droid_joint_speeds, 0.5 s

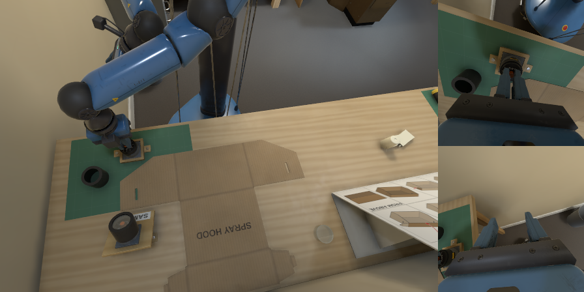R joints -36 -31 121 -45 -107 -74, 250 -280 126, 17 -72 -67, -97 -24 0, 59. L joints -45 34 49 0 -84 72, 464 -174 71, 0 0 -100, -44 90 0, 11. Torso joints 831. Base. Camera 645 125 649, -37 -2 -93, -18 98 5

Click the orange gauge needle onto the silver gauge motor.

[0.01, 0.00, 0.00, 0.00, 0.00, -0.01, 0.37, 0.00, 0.02, -0.06, 0.00, 0.04, 0.00, 0.73, 0.000, 0.000, 0.000, 0.000]
